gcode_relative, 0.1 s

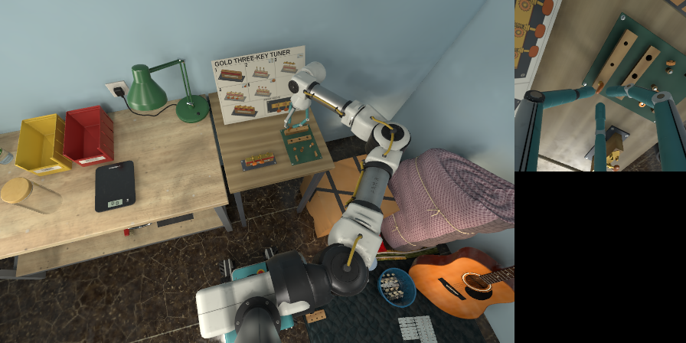R 658 -335 80, -1 16 -99, -100 0 1, 19, tips 0 -16 199, 14 8 199, -14 8 199. Base. Camera 42 -24 1051, 40 -10 -91, -24 -97 0

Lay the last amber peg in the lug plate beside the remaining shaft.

G91 G1 X0.5 Y0.4 Z-7.0 A0.0 B0.0 C0.0 S18.8
